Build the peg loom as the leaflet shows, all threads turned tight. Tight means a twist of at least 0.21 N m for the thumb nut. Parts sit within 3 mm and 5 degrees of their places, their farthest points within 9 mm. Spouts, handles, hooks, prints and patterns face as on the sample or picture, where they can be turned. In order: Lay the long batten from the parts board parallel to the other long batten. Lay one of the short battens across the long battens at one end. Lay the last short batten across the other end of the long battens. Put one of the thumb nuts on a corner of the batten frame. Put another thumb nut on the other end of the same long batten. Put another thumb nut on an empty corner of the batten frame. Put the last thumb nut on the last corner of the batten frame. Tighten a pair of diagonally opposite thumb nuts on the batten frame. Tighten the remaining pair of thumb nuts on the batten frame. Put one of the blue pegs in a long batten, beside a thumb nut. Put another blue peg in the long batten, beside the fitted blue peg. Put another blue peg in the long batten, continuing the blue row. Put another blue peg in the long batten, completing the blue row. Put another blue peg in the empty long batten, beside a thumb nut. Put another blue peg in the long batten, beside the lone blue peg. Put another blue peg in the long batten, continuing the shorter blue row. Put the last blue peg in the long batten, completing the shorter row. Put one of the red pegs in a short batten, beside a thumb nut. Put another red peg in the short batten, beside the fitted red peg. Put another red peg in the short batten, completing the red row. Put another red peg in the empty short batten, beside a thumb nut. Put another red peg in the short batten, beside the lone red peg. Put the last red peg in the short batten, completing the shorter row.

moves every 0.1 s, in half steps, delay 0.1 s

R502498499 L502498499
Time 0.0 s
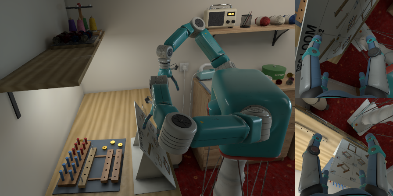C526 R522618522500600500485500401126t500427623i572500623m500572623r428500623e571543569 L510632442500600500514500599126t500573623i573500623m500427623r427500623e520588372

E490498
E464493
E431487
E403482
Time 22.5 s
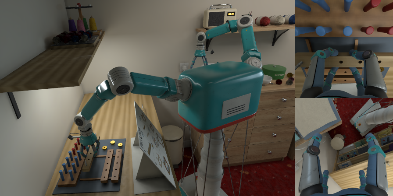C526 R597621629500600500410500457126t500427623i572500623m500572623r428500623e661547606 L420680462500600499427500569042t500527623i527500622m500472622r472500622e470576449

L522496606502496500500
L522498606
L524498605
L524496605502498498500
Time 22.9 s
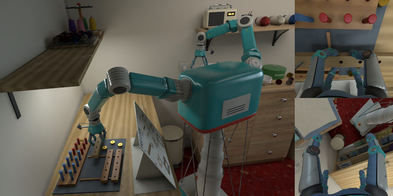C526 R597621629500600500410500457126t500427623i572500623m500572623r428500623e661547606 L424679485499600500426500567042t500527623i528500622m500472622r472500622e467577453

L524496605502496500500
L524496605
L524496605500498500500
L522496604500498500500
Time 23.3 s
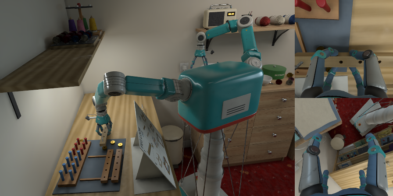C526 R597621629500600500410500457126t500427623i572500623m500572623r428500623e661547606 L429679509500600500425500566042t500527623i528500622m500472622r472500622e462584459

L522496604500498500500e469538558
L524496605500498500500
L524496605502498500500
L524498603502496500500
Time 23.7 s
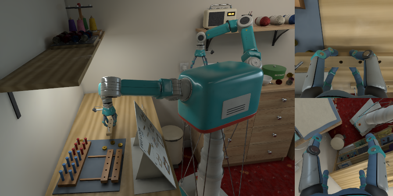C526 R596620629500600500410500457126t500427623i572500623m500572623r428500623e661547606 L434679532500600500424500565042t500527623i527500622m500472622r472500622e455592471

L521496602
L521496598
L522500592500498502500
L518518570
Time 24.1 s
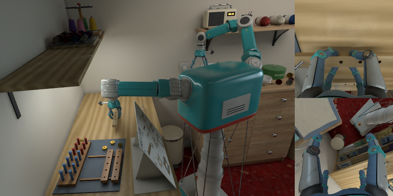C526 R597621629500600500410500457126t500427623i572500623m500572623r428500623e661547606 L439679554500600500423500563042t500527623i527500622m500472622r472500622e451600487

L512538547
L506552523
L501556508
L500544500
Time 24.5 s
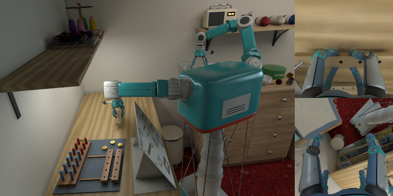C526 R596621630500600500410500457126t500427623i572500623m500572623r428500623e661547606 L441687566500600500422499563042t500527623i527500622m500472622r472500622e452607499

L502526498
L502508498
hold
hold
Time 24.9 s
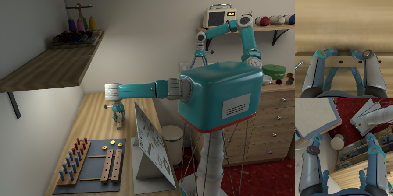C526 R596621630500600500410500457126t500427623i572500623m500572623r428500623e661547606 L441694566499600500422499563042t500527623i527500622m500472622r472500622e452611500

L498496498500498500500
L496494499500496498500
L498496498
L500498500
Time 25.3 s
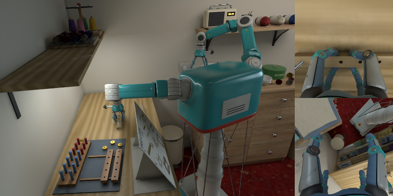C526 R597621630500600500410500457126t500427623i572500623m500572623r428500623e661547606 L441694566500600500421500562042t500527623i527500622m500472622r472500622e452611500

L502500498e500492502
Le500494502
L500496500
hold
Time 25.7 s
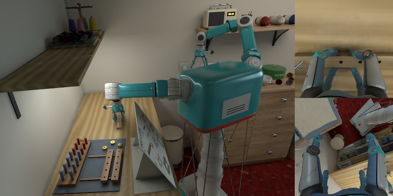C526 R596620630500600500410500457126t500427623i572500623m500572623r428500623e661547606 L441694566500600500421500561042t500527623i527500622m500472622r472500622e452610501

Lt500484493i477500490m499524489r524500489
Lt500494498i492500497m500509497r509500497
L502494498t500501500i501500500m500499500r499500500
Lt500502500i502500500m500498500r498500500
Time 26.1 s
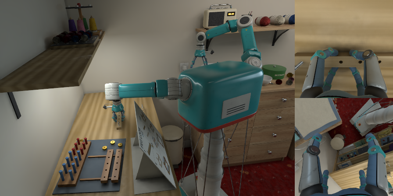C526 R597621630500600500410500457126t500427623i572500623m500572623r428500623e661547606 L441694566500600500421500561043t500528623i528500622m500472623r472500623e452611501

L500492498t500503500i503500500m500497500r497500500
L500478498t500503500i503500500m500497500r497500500
L501460496t500506500i506500500m500494500r494500500
L503442479
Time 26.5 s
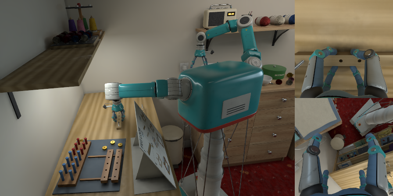C526 R596621630500600500410500457126t500427623i572500623m500572623r428500623e661547606 L441693566500600500421500561050t500531623i532500623m500468623r468500623e452610500

L503434457
L504444428500502500500r499500500
L508462405
L510480393500502500500
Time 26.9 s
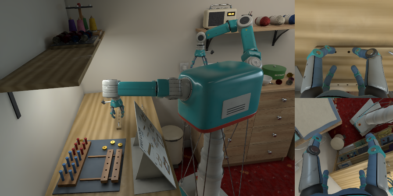C526 R597621630500600500410500457126t500427623i572500623m500572623r428500623e661547606 L441681557500600500421500562060t500536623i536500623m500463623r463500623e451601490

L507490389500504500500
L507496387
L509498389500502498500
L509500389500504500500
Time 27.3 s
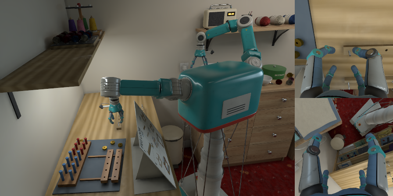C526 R597621629500600500410500457126t500427623i572500623m500572623r428500623e661547606 L443678534500600500423499563060t500536623i537500623m500463623r463500623e455591470

L507498389500504500500
L507498389
L507498389500502498500e548456447
L508498391500504500500
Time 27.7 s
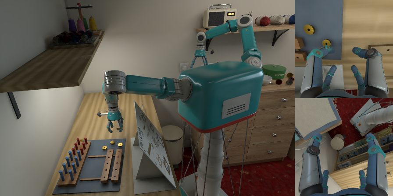C526 R597621629500600500410500457126t500427623i572500623m500572623r428500623e661547606 L445678510500600501424499565060t500536623i537500623m500463623r463500623e464579456

L508498391500504500500
L507498389
L507498389500504500500
L507500389e546476470
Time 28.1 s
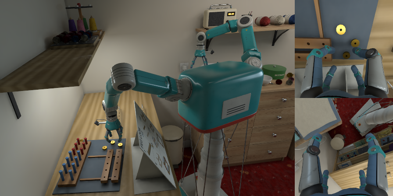C526 R597620629500600500410500457126t500427623i572500623m500572623r428500623e661547606 L446678486500600501426499567060t500536623i537500623m500463623r463500623e475570447

L507500389500504500500e543484468
L507498395e540490471
L506498404e534494474
L506498426e525500480
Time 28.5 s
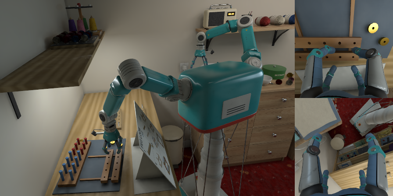C526 R597620629500600500410500457126t500427623i572500623m500572623r428500623e661547606 L448678462500600501427499569060t500536623i537500623m500463623r463500623e485566440

L504498451e516500487
L502498475e507502493
hold
hold
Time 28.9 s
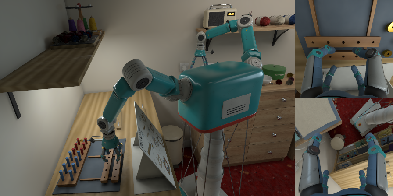C526 R597620629500600500410500457126t500427623i572500623m500572623r428500623e661547606 L449678451500600501427499569060t500536623i537500623m500463623r463500623e489566437

L500498500
hold
hold
L495502509500500498500t500498500i497500500m500503500r503500500
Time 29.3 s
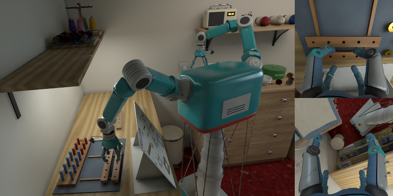C526 R597621629500600500410500457126t500427623i572500623m500572623r428500623e661547606 L449678451500600501427499569060t500536623i537500623m500463623r463500623e489566437

L491506516499500494500t500492499i489500498m500511498r512500498
L489508516499500484500t500497500i496500500m500505500r504500500
L491506516500500474500t500501501i501500501m500499501r499500501
L492506514499500470500m500496501r495500501
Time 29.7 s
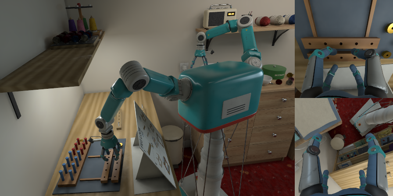C526 R597621629500600500410500457126t500427623i572500623m500572623r428500623e661547606 L448680453506600500427504569048t500531623i530500622m500470622r470500622e485568438

L492510512500500474500t500502500
L495516507501500482500
L499518504500500490500
L500516502
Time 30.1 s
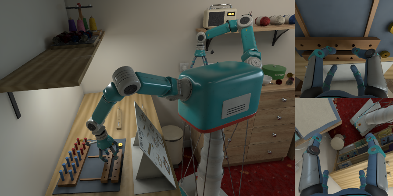C526 R596621629500600500410500457126t500427623i572500623m500572623r428500623e661547606 L446682456524597500429517569055t500534623i534500623m500466623r466500623e477574442

L500514500
L500510500
L498506498
L492502499
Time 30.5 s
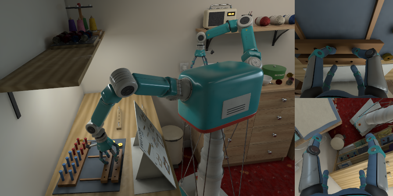C526 R597620629500600500410500457126t500427623i572500623m500572623r428500623e661547606 L446686456526597500430519569055t500534623i534500623m500466623r465500623e474576444

L486502498
L482502499t500502501i502500500
L480500499i503500500
Lt500503501
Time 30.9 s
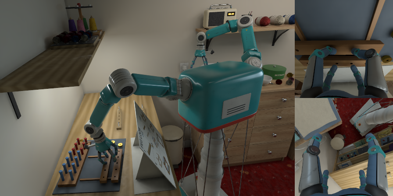C526 R597621629500600500410500457126t500427623i572500623m500572623r428500623e661547606 L444686456526597500430519569054t500533623i533500623m500466623r465500623e473577445

hold
L500492498t500504501i503500501
L500482498
L502472498i501500500
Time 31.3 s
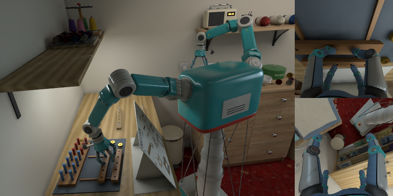C526 R597621629500600500410500457126t500427623i572500623m500572623r428500623e661547606 L442685456526597500430518569055t500534623i535500623m500466623r465500623e473577445

L504466497499500504500t500499500i499500500
L505472495500500510500
L505482493500500514500e531484479
L507488491501500516500
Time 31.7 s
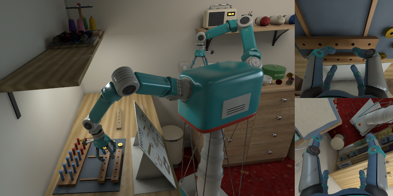C526 R597620629500600500410500457126t500427623i572500623m500572623r428500623e661547606 L443680455522597500429516569056t500535624i535500623m500466623r465500623e477574442

L507490491499500518500
L508494488499500520500
L510496486499500520500
L511498484501500516500
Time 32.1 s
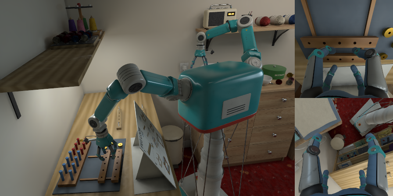C526 R597620629500600500410500457126t500427623i572500623m500572623r428500623e661547606 L444678453509600500428507569056t500535624i535500623m500466623r465500623e483570439

L509498484500500512500
L506498489
hold
hold
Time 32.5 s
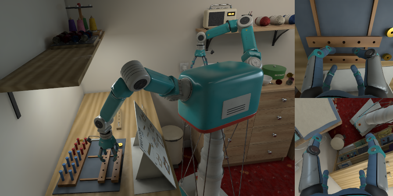C526 R597620629500600500410500457126t500427623i572500623m500572623r428500623e661547606 L446678450500600499427500569056t500535624i535500623m500466623r465500623e487567437

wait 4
L500498500
hold
hold
L490504500t500504500i504500500m500496500r496500500
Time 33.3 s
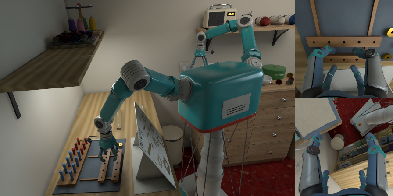C526 R597620629500600500410500457126t500427623i572500623m500572623r428500623e661547606 L446678450500600499427500569056t500535624i535500623m500466623r465500623e487567437

L480510499
L467520499m500496500
L463530498
L471538499
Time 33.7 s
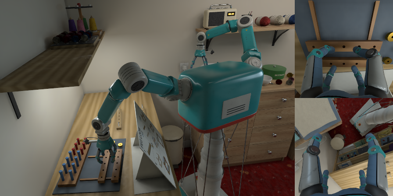C526 R597620629500600500410500457126t500427623i572500623m500572623r428500623e661547606 L441681450500600499427500569063t500538624i538500623m500462623r462500623e484570439

L486540498
L496532499
L500520498
L500508498500498500500
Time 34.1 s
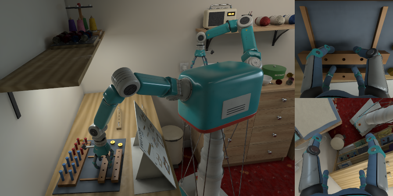C526 R597621629500600500410500457126t500427623i572500623m500572623r428500623e661547606 L437689450500600499427500569064t500539624i539500623m500461623r462500623e476575442

L500502500
hold
hold
L502498500500502500500t500495500i496500500m500504500r504500500
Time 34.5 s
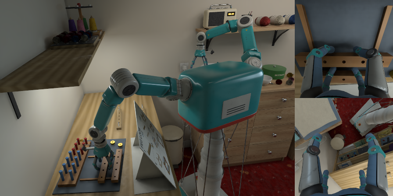C526 R597620629500600500410500457126t500427623i572500623m500572623r428500623e661547606 L437691450500600499427500568064t500539624i539500623m500461623r462500623e475576443

Lt500494500i495500500m500505500r505500500
Lt500494500i495500500m500505500r505500500
L500498498500498500500t500494500i495500500m500505500r505500500
Lt500494500i495500500m500505500r505500500
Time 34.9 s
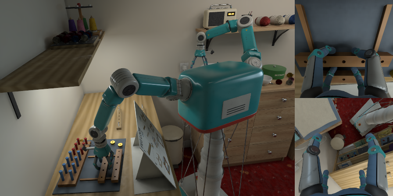C526 R597620629500600500410500457126t500427623i572500623m500572623r428500623e661547606 L437691450500600499427500569055t500533624i535500623m500465623r465500623e475576443

Lt500494500i495500500m500505500r505500500
Lt500499499i495500500m500505500r505500500
Li494500500m500499500r500500499
Lt500489496i488500496m500512496r512500496
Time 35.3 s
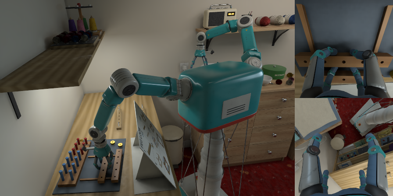C526 R597621629500600500410500457126t500427623i572500623m500572623r428500623e661547606 L437691450500600499427500568047t500529624i530500624m500469623r469500624e475576443

L500494500t500480493i477500490m500524490r524500490
L502480500t500475489i469500483m500533483r534500483
L502464502e525486481
L501444508500502500500m500531484r532500484
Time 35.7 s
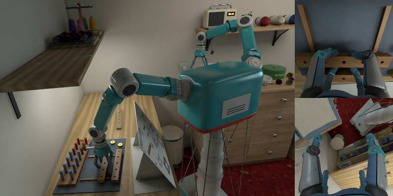C526 R596621629500600500410500457126t500427623i572500623m500572623r428500623e661547606 L437689450500600499427501568042t500526623i527500623m500471622r471500623e476575442

L502430522500508500500i471500485
L504440548500518500500r531500484
L507460576500528500500
L508480594502538500500
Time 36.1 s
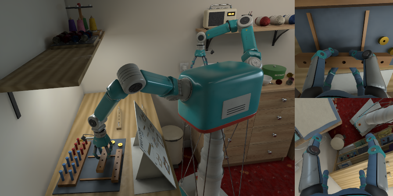C526 R597620629500600500410500457126t500427623i572500623m500572623r428500623e661547606 L438677456500600499431500573042t500526623i527500622m500471622r471500623e483570439

L509492600502546500500
L511498602500550500500
L512498604500550500500e465524520
L514498603502548500500
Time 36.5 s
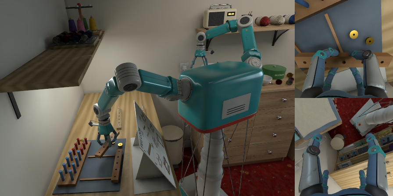C526 R597621629500600500410500457126t500427623i572500623m500572623r428500623e661547606 L440675477500600499458500591042t500526623i527500622m500471622r471500623e478570443

L515496603502548502500
L519496600500550502500
L523498602500550500500
L525498599500550500500
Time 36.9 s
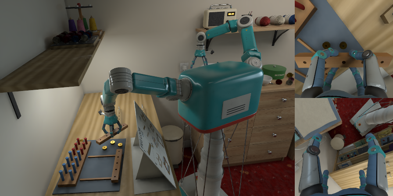C526 R597620629500600500410500457126t500427623i572500623m500572623r428500623e661547606 L443675499499600500494500600042t500526623i527500622m500471622r471500623e470576449

L531496596502550500500
L540496595502550500500
L548496591500548500500
L555496586500546500500m499531485
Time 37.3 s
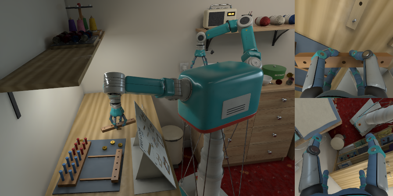C526 R597620629500600500410500457126t500427623i572500623m500572623r428500623e661547606 L450675521500600500532500595042t500526623i527500622m500471622r471500623e461584460

L560498581500544500500m499531485
L559504571500532500500m499531485
L551510558502518500500m498531485e482526560
L531516537502508500500m498531485
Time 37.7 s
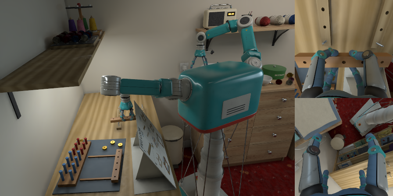C526 R597621629500600500410500457126t500427623i572500623m500572623r428500623e661547606 L462675539500600500559500581041t500526623i527500622m500471622r471500623e454591474

L515520516m498531485
L505514503m498531485
L502504500m498531485
Lm498531485
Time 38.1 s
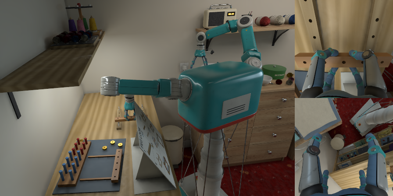C526 R596621629500600500410500457126t500427623i572500623m500572623r428500623e661547606 L466679544500600500562500579041t500526623i527500622m500471622r471500623e453594480

Lm498531485
Lm498531485
L500502498m498531485
L500506500500498500500m498531485
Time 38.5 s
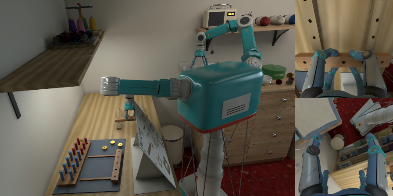C526 R596621629500600500410500457126t500427623i572500623m500572623r428500623e661547606 L466680544500600500562500579041t500526623i527500622m500471622r471500623e453595480

L502508500500498498500m498531485
L500508500m498531485
L500508500m498531485
L500508498m498531485
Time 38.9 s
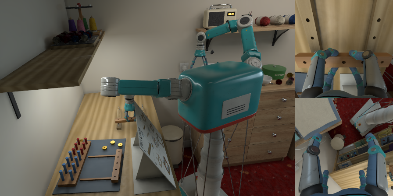C526 R596621630500600500410500457126t500427623i572500623m500572623r428500623e661547606 L466682544501600500561499579041t500526623i527500622m500471622r471500623e452596481

L502508498m498531485
L502508498m497531485
L502508500m497531485
L500508500m497531485
